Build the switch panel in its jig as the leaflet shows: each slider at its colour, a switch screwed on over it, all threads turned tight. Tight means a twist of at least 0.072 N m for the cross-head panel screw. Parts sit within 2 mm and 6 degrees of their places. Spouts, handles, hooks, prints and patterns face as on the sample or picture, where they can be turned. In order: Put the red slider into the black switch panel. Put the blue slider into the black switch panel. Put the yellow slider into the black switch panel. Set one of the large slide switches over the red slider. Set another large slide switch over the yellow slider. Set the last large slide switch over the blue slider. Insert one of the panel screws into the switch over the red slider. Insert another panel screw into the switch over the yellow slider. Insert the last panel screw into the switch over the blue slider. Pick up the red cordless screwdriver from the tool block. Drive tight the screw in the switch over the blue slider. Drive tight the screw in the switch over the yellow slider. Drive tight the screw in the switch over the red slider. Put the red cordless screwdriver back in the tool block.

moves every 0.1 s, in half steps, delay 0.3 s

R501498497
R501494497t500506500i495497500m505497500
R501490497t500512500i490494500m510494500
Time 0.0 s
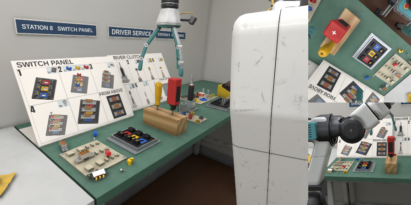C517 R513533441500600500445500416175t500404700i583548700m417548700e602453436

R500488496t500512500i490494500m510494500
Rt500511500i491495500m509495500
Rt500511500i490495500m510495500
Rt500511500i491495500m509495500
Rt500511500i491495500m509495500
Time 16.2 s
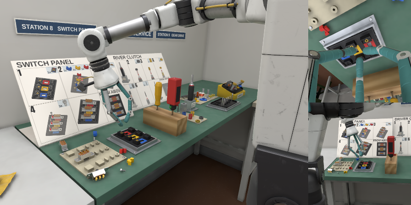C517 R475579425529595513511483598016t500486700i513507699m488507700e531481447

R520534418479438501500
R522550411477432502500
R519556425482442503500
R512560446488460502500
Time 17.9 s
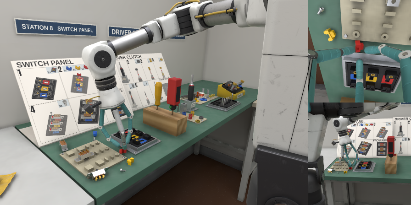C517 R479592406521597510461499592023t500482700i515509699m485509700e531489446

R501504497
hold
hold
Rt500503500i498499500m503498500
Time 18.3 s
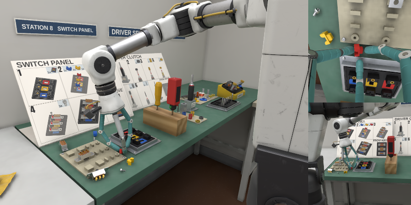C517 R479596406521597510461499592023t500482700i515509699m485509700e529490446

Rt500505500i496497500m505497500
Rt500505500
Rt500504499i496497499m505497499
Rt500504498i495497498m505497498
Rt500505498i494496498m505497498
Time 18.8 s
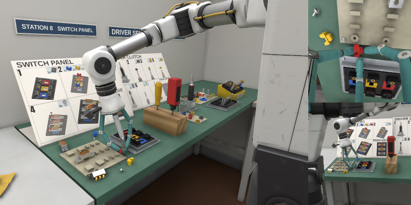C517 R479596406521597510461499592017t500485700i513508699m487507700e530490446

hold
hold
R501486497
R501474497
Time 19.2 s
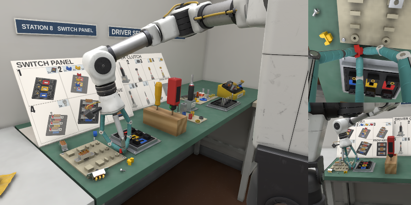C517 R479596406521597510461499592012t500488699i512507699m491505699e530490446

R502456495502500499500
R510448492503504497500
R526452484511510494500
R546466474520520490500
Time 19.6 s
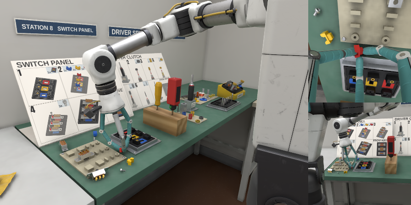C517 R479595406521597510461499592011t500488699i511507699m491505699e530489446

R572482458533530486500
R586496451541536483500
R576518457535530485500
R551536470524520489500
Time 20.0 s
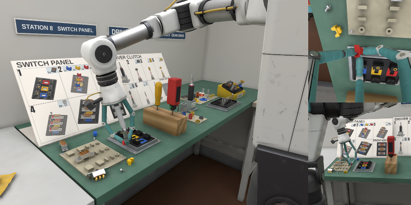C517 R482587404524596513466496594011t500488699i511507699m491505699e529485446

R527544486
R511542494
R503532497
R501524497
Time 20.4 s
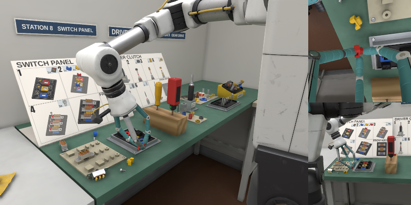C517 R495589398535590527481479596011t500488699i511507699m491505699e522486441

hold
hold
hold
hold
